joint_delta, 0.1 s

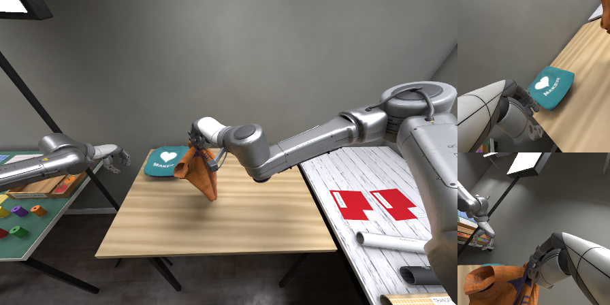R joints 89 47 -96 128 0 -55 104, 579 89 348, 44 37 -82, 63 53 57, 0, tips 18 49 132, 25 62 135, 6 60 135, -12 56 132. L joints 46 83 -62 104 69 -32 20, 662 451 163, 9 0 -100, -92 38 -8, 28, tips 15 -29 135, 25 -73 136, 7 -73 136, -12 -73 131. Torso joints 750. Base. Camera 141 0 678, 76 -2 -65, -3 -100 0

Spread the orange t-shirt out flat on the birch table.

R512550499506509545498500t502520491i497483493m500493497r500500500 L501501500501501499500501t500500500i500500500m500500500r500501500 T498 B500500500
